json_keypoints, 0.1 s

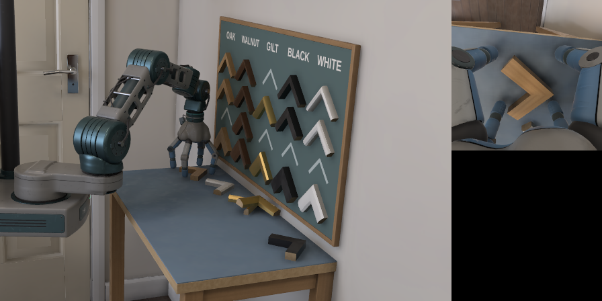R 478 376 21, -1 0 -100, 93 -38 -1, 116, tips 0 -68 157, 67 0 157, 0 67 158, -67 0 157. Base. Camera 406 -1628 641, 9 96 -27, 100 -7 5
{"arm": {"points": [478.4, 375.7, 141.3, 414.7, 401.7, 21.8, 540.6, 350.5, 20.8], "thumb": [0.0, -67.5, 157.2], "index": [67.0, 0.0, 157.0], "middle": [0.0, 67.4, 157.6], "ring": [-66.7, 0.0, 157.0]}, "base": [0.0, 0.0, 0.000]}

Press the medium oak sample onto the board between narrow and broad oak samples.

{"arm": {"points": [477.9, 375.1, 141.2, 414.5, 401.4, 21.6, 540.3, 350.3, 20.8], "thumb": [0.0, -67.9, 157.2], "index": [67.1, 0.0, 157.0], "middle": [0.0, 67.5, 157.6], "ring": [-67.0, 0.0, 157.0]}}
